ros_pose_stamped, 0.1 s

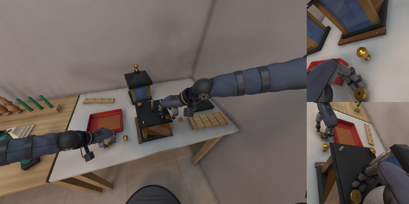R 444 -67 180, 0 0 -100, 46 89 0, 31, tips 15 24 125, 23 69 126, 6 70 126, -10 40 66, -21 39 59. L 379 244 15, 0 0 -100, -77 63 0, 19, tips 14 -30 124, 24 -63 126, 6 -64 125, -10 -43 56, -22 -42 51. Base. Head 0 45. Camera 131 1 589, 71 0 -70, 0 -100 0
right_pose: {position: {x: 0.4444, y: -0.0670, z: 0.1797}, orientation: {x: -0.237, y: -0.971, z: -0.002, w: 0.002}}
right_gripper: {position: 0.0307}
right_thumb: {thumb_x: 0.0150, thumb_y: 0.0239, thumb_z: 0.1245}
right_index: {index_x: 0.0232, index_y: 0.0695, index_z: 0.1256}
right_middle: {middle_x: 0.0060, middle_y: 0.0697, middle_z: 0.1257}
right_ring: {ring_x: -0.0098, ring_y: 0.0403, ring_z: 0.0658}
right_little: {little_x: -0.0214, little_y: 0.0393, little_z: 0.0594}
left_pose: {position: {x: 0.3791, y: 0.2442, z: 0.0152}, orientation: {x: -0.429, y: 0.904, z: -0.002, w: 0.000}}
left_gripper: {position: 0.0191}
left_thumb: {thumb_x: 0.0144, thumb_y: -0.0295, thumb_z: 0.1241}
left_index: {index_x: 0.0240, index_y: -0.0627, index_z: 0.1257}
left_middle: {middle_x: 0.0060, middle_y: -0.0644, middle_z: 0.1251}
left_ring: {ring_x: -0.0099, ring_y: -0.0428, ring_z: 0.0563}
left_little: {little_x: -0.0219, little_y: -0.0417, little_z: 0.0513}
base: {forward: 0.0000, left: 0.0000, turn_left: 0.000}
head: {pan: 0.001, tilt: 0.782}

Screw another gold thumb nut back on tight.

right_pose: {position: {x: 0.4451, y: -0.0677, z: 0.1788}, orientation: {x: -0.126, y: -0.992, z: -0.002, w: -0.001}}
right_thumb: {thumb_x: 0.0152, thumb_y: 0.0239, thumb_z: 0.1246}
right_index: {index_x: 0.0234, index_y: 0.0689, index_z: 0.1255}
right_middle: {middle_x: 0.0059, middle_y: 0.0692, middle_z: 0.1257}
right_ring: {ring_x: -0.0098, ring_y: 0.0404, ring_z: 0.0657}
right_little: {little_x: -0.0212, little_y: 0.0393, little_z: 0.0594}
left_pose: {position: {x: 0.3794, y: 0.2437, z: 0.0150}, orientation: {x: -0.429, y: 0.903, z: -0.001, w: 0.000}}
left_gripper: {position: 0.0041}
left_thumb: {thumb_x: 0.0164, thumb_y: -0.0378, thumb_z: 0.1220}
left_index: {index_x: 0.0228, index_y: -0.0569, index_z: 0.1239}
left_middle: {middle_x: 0.0060, middle_y: -0.0615, middle_z: 0.1242}
left_ring: {ring_x: -0.0103, ring_y: -0.0427, ring_z: 0.0567}
left_little: {little_x: -0.0215, little_y: -0.0414, little_z: 0.0515}
base: {forward: 0.0002, left: 0.0000, turn_left: 0.000}
